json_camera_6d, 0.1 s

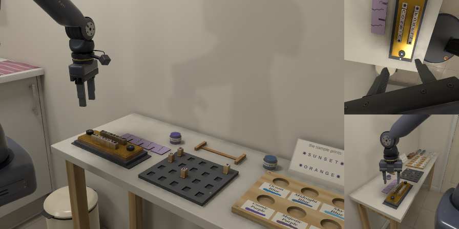R -274 -49 1072, 0 94 35, -17 35 -92, 60. Camera 493, 1 -93 -36
{"arm": {"position": [-0.274, -0.049, 1.072], "rotation": [0.985, 0.060, -0.163, -0.174, 0.349, -0.921], "gripper": 0.060}}

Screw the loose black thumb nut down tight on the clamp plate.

{"done": true}
